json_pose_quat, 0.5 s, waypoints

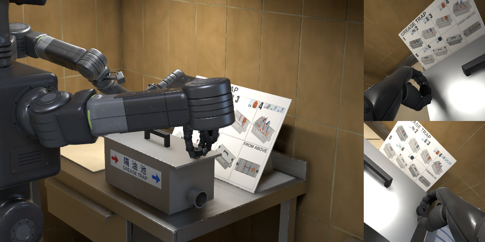R 449 -198 174, -1 0 -100, 100 10 -1, 24, tips 15 29 124, 24 68 125, 6 66 125, -10 40 64, -21 39 57. L 454 139 175, 0 0 -100, -100 -10 0, 23, tips 16 -28 124, 24 -66 125, 6 -67 125, -10 -40 64, -21 -39 57. Base. Camera -600 -1310 723, 64 71 -29, 75 -66 1
{"right": {"position": [0.449, -0.198, 0.174], "rotation": [0.004, -0.672, -0.741, 0.004], "gripper": 0.024, "thumb": [0.015, 0.029, 0.124], "index": [0.024, 0.068, 0.125], "middle": [0.006, 0.066, 0.125], "ring": [-0.010, 0.040, 0.064], "little": [-0.021, 0.039, 0.057]}, "left": {"position": [0.454, 0.139, 0.175], "rotation": [0.000, 0.741, -0.671, -0.001], "gripper": 0.023, "thumb": [0.016, -0.028, 0.124], "index": [0.024, -0.066, 0.125], "middle": [0.006, -0.067, 0.125], "ring": [-0.010, -0.040, 0.064], "little": [-0.021, -0.039, 0.057]}, "base": [0.000, 0.000, 0.000]}

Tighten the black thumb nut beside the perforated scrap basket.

{"right": {"position": [0.449, -0.196, 0.175], "rotation": [-0.001, -0.929, -0.370, 0.002], "gripper": 0.008, "thumb": [0.018, 0.053, 0.115], "index": [0.022, 0.056, 0.122], "middle": [0.005, 0.052, 0.120], "ring": [-0.010, 0.041, 0.058], "little": [-0.021, 0.040, 0.053]}, "left": {"position": [0.454, 0.140, 0.175], "rotation": [-0.001, 0.372, -0.928, -0.001], "gripper": 0.008, "thumb": [0.018, -0.052, 0.115], "index": [0.022, -0.054, 0.121], "middle": [0.005, -0.053, 0.120], "ring": [-0.010, -0.040, 0.059], "little": [-0.020, -0.040, 0.053]}}
